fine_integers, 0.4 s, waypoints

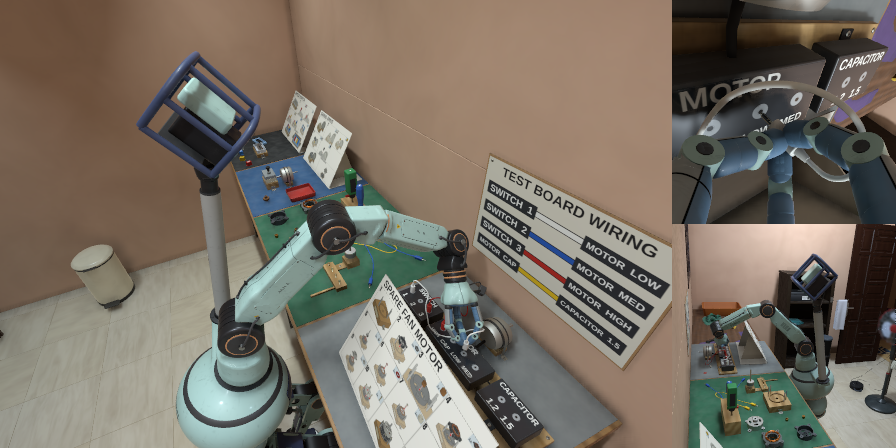R 514 -199 97, -15 -68 -72, -24 -68 69, 3, tips 0 -6 143, 10 2 145, -11 3 146. Base. Camera 101 -639 899, 18 78 -59, 95 -29 -9
51413,-19910,9687,23517,-3587,-636,252,0,-580,14278,1040,189,14497,-1108,277,14561,0,0,0

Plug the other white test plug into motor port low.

51147,-20207,8895,23520,-3570,-614,0,0,-134,14055,-563,-310,13594,364,-209,13649,-71,10,1
